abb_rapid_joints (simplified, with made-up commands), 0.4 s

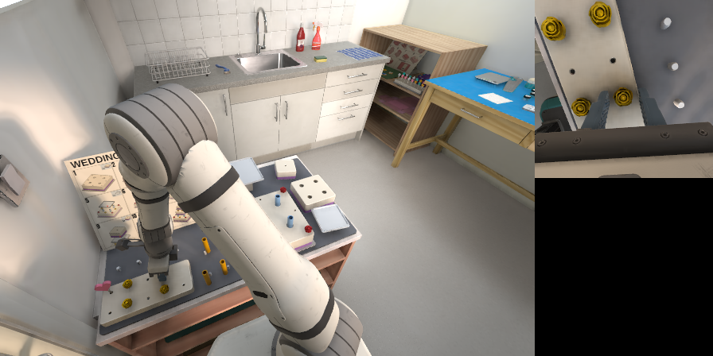R joints -37 33 123 30 17 -73, 413 305 50, 3 21 -98, 99 -14 0, 40. Torso joints 508. Base. Camera 1 121 744, 68 -26 -69, -36 -93 0
MoveAbsJ [-36.8,33.1,123.5,30.0,17.0,-73.3], v10, fine, tool0;
g_MoveTo 39.6;
Set_torso [508.3];
Set_base [0.0,0.0,0.0];

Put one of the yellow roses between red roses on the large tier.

MoveAbsJ [-36.9,33.1,123.5,30.1,17.0,-73.3], v10, fine, tool0;
g_MoveTo 21.6;
